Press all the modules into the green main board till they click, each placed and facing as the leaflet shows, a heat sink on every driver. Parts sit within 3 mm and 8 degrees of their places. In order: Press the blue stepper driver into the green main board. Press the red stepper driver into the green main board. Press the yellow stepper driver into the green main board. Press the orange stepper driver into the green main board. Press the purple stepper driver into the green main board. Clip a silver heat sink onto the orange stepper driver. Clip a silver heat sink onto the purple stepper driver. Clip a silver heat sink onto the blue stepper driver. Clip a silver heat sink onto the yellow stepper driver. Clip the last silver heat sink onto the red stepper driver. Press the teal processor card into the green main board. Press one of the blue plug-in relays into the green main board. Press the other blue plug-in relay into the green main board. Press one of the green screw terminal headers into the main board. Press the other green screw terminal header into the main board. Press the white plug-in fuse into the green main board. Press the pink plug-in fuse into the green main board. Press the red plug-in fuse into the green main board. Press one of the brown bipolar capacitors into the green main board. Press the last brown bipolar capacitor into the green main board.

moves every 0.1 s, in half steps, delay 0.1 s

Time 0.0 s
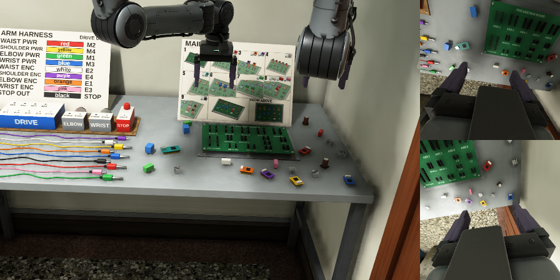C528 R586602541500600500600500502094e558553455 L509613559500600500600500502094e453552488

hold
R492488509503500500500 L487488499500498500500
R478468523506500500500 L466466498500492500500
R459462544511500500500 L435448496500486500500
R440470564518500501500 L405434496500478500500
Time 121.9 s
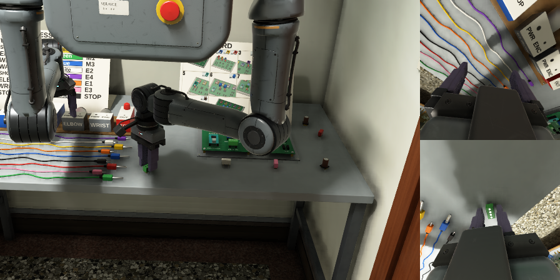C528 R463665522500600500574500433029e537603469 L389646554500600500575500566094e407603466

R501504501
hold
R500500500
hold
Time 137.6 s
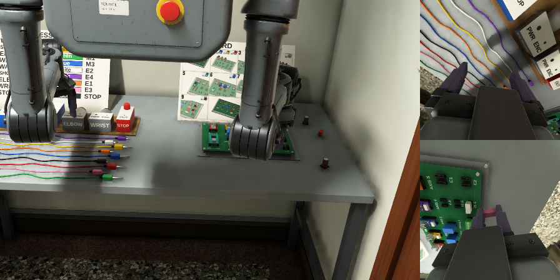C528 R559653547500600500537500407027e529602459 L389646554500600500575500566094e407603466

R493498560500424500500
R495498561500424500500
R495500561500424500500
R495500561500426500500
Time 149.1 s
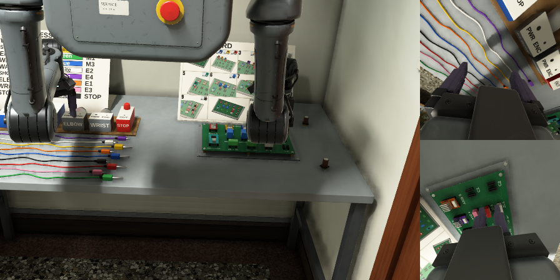C528 R562652563500600500489500401020e539603478 L389646554500600500575500566094e407603466

R599500437500562500500e502500474
R599500437500564500500
R597500438500562500500
R593502440499558499500
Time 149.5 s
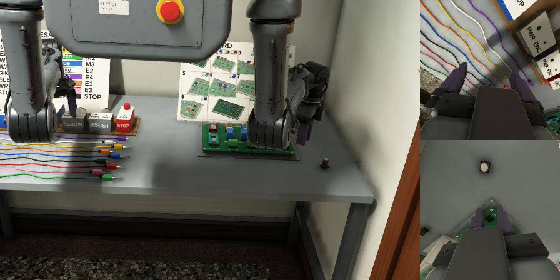C528 R584652549499600500444500417031e540603473 L389646554500600500575500566094e408603466

R574510451499546499500
R550520468499530499500
R524526487500516500500
R506528497
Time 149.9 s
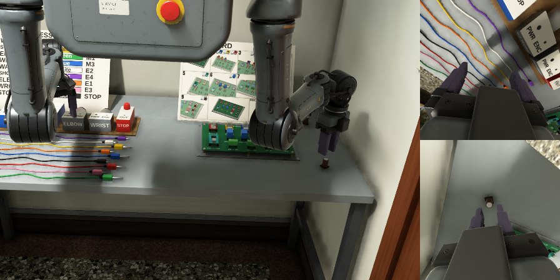C528 R598655540500600500422500438031e542603473 L389646554500600500575500566094e408603466

R499518501
R500506500
hold
hold
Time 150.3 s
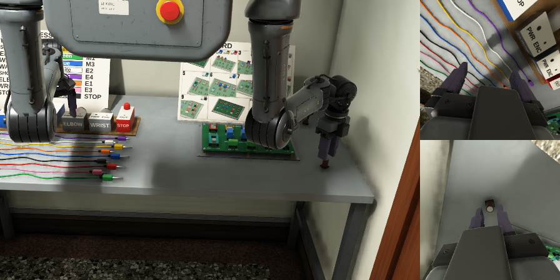C528 R598658540499600500421500438031e540603475 L389646554500600500575500566094e407603466

R500516500500498500500
R501532499
R500532500500498500500
R500524500499498499478
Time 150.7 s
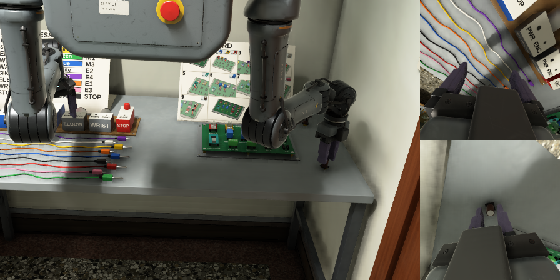C528 R598663539499600500422500438031e538603476 L389646554500600500575500566094e407603466

R501514499
R501506499
hold
hold
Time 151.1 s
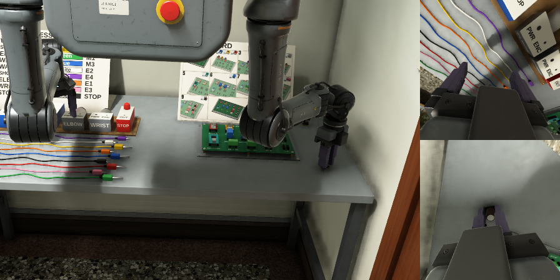C528 R598665539500600500422500437017e537603477 L389646554500600500575500566094e407603466

hold
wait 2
R499490501
R494478503500496500500
R483464512500486500500
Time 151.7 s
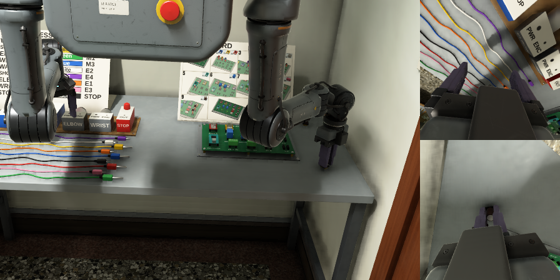C528 R598664539500600500422500437016e538603477 L389646554500600500575500566094e407603466

R472458521500474500500
R456464532500458500500
R442474544500446500500
R433486550499440501500
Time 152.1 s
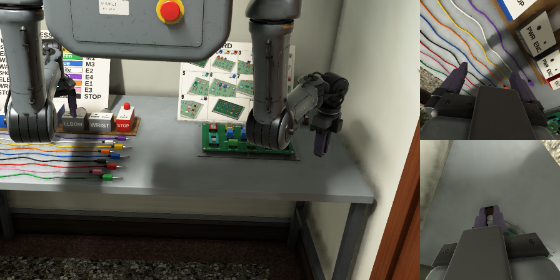C528 R592656544501600500437500422016e540603473 L389646554500600500575500566094e407603466

R432496551500436503500
R435502548501440501500
R440506543500446500500
R456510532500458500500
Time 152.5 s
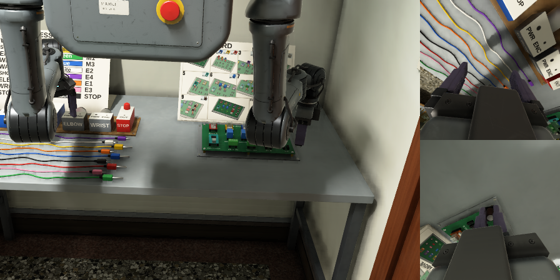C528 R577655555500600500479500402016e539603475 L389646554500600500575500566094e407603466

R472512523501474501500
R486510512501486501500
R494508503
hold
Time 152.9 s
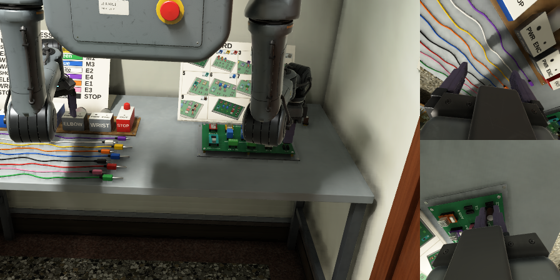C528 R570657560500600500502500400016e538603477 L389646554500600500575500566094e407603466

hold
hold
R503504500500502500500
R503508500
R501512499500502500500
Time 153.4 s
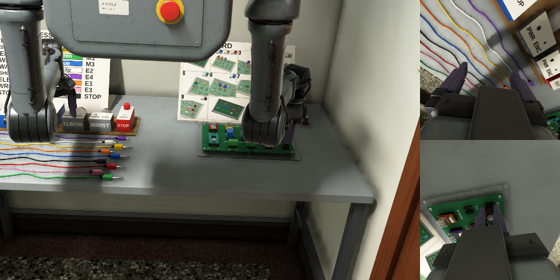C528 R570658560500600500502500400016e537603477 L389646554500600500575500566094e407603466

R500514500
R499518499
R500524497
R498522496
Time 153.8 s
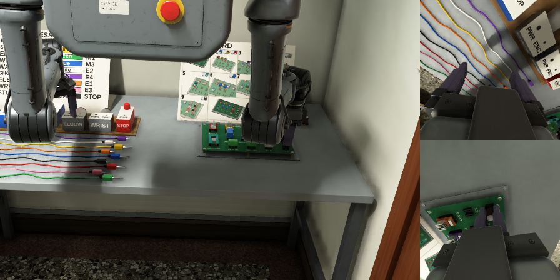C528 R571660560500600500501500400016e537603478 L389646554500600500575500566094e407603466

R498514496
R499506499
R499496499
R500494500
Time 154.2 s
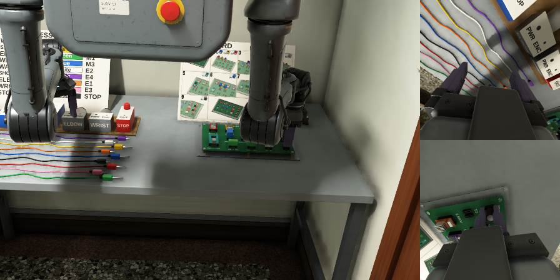C528 R571660560500600500501500400016e536603478 L389646554500600500575500566094e408603466

hold
hold
R500496500500500500510
R500498500500500500509
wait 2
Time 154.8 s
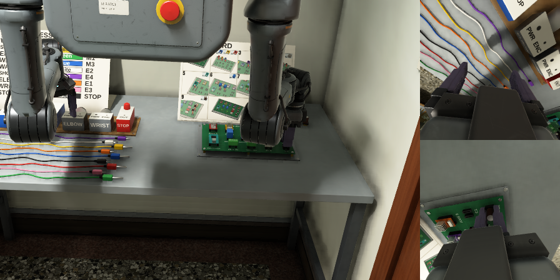C528 R571660560501600500501500400016e536603478 L389646554500600500575500566094e407603466

hold
R500500500
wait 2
R500480500
R500460500
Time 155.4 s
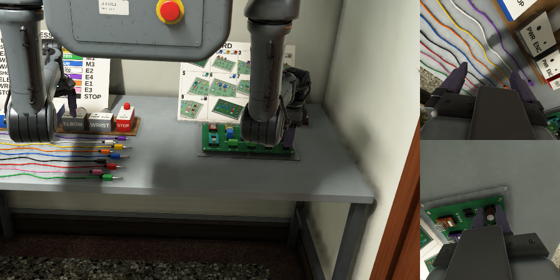C528 R571660560500600500501500400025e537603478 L389646554500600500575500566094e407603466

R503458503500498500500
R506468511499490499505
R522484543500470494500
R539496578501448490500
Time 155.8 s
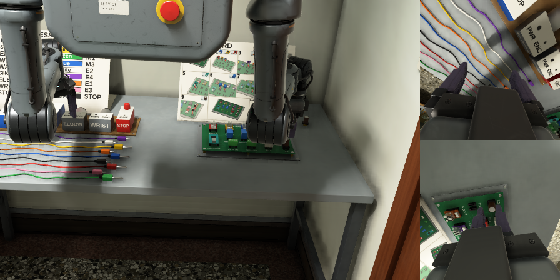C528 R572651563502600500507500400025e540603478 L389646553500600500575500566094e407603466

R552498605505432486500
R557498617508422483500
R558498622509418484500
R558498624512418487500
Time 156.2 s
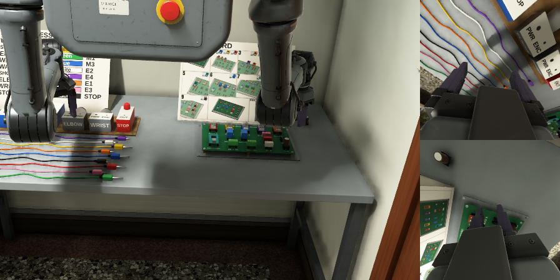C528 R583651586511599507558499418030e546599494 L389646554500600500575500566094e407603466

R557498626517418488500
R554498620517422491500
R541506594514438494500
R526516563511458497500
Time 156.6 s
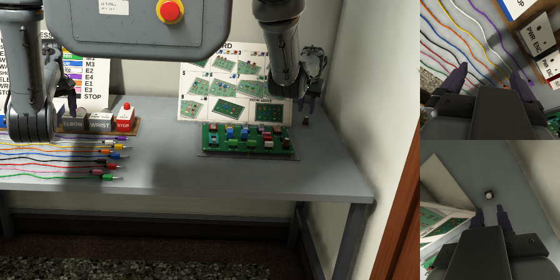C528 R596651612510597524593499465030e555588514 L389646554500600500575500566094e407603466

R511528529507478498500
R502530507
R499520499
hold
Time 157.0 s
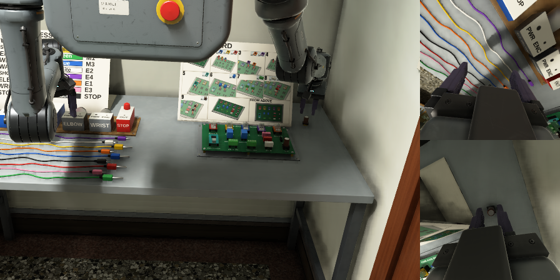C528 R598657618507596528598500478030e560580522 L389646554500600500575500566094e407603466

hold
hold
R500520500499498501500
R500538503
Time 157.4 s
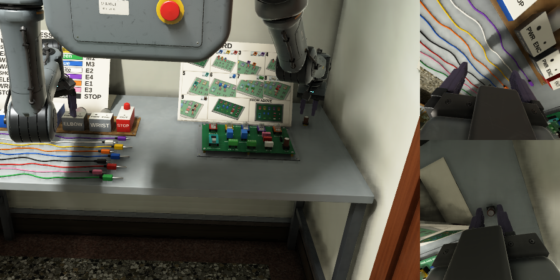C528 R598657618507596529598500478030e560580522 L389646554500600500575500566094e407603466

R501534501500498500500
R500526500501498499479
R499516499
R500506500
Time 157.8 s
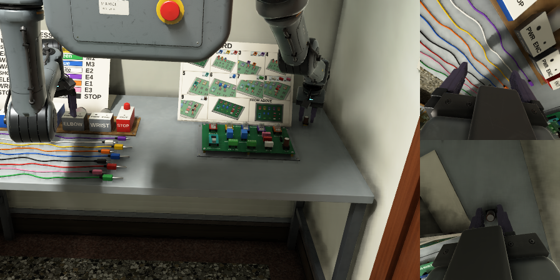C528 R598665618506596529598500480030e562576526 L389646554500600500575500566094e407603466

hold
hold
hold
hold
hold
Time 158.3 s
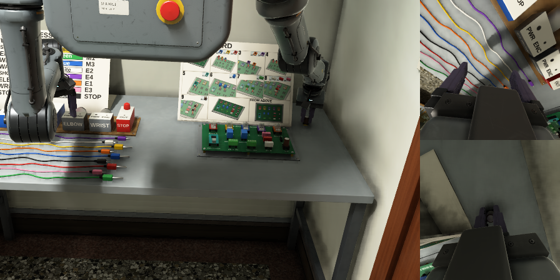C528 R598665618506596529598500480017e562576527 L389646554500600500575500566094e407603466

R499490499500502500500
R497478494500506500500
R488466481500518500500
R481460465500530500500
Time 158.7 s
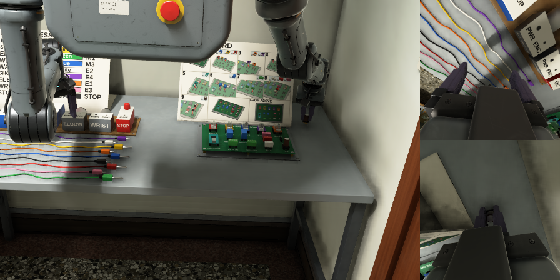C528 R598661617508596528597499476017e561579524 L389646554500600500575500566094e407603466

R467466444500548500500
R458474428500562500500
R451488418499570501500
R450498414499576501500
